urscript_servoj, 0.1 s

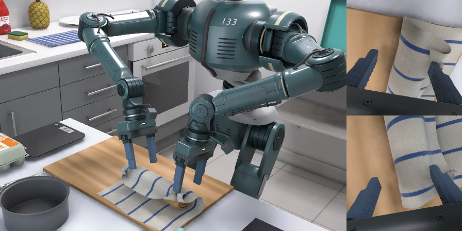R joints 92 18 -113 95 -95 44 -13, 467 38 76, 15 38 -91, 99 1 17, 73. L joints 96 47 -117 107 -100 61 -27, 466 201 76, 16 -5 -99, 99 1 16, 75. Torso joints 404. Base. Camera 1241 810 692, -70 -60 -40, -66 75 3
servoj([1.6026, 0.3080, -1.9731, 1.6495, -1.6560, 0.7643, -0.2242]) # right
rq_move(85) # right
servoj([1.6813, 0.8126, -2.0357, 1.8691, -1.7449, 1.0573, -0.4640]) # left
rq_move(81) # left
set_torso([0.404])
set_base([0.000, 0.000, 0.0000])

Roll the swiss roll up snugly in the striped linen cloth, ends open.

servoj([1.5855, 0.3083, -1.9981, 1.6372, -1.7521, 0.7168, -0.1897]) # right
rq_move(92) # right
servoj([1.6529, 0.8070, -2.0466, 1.8625, -1.8519, 1.0030, -0.4137]) # left
rq_move(88) # left
set_base([0.000, 0.000, 0.0001])
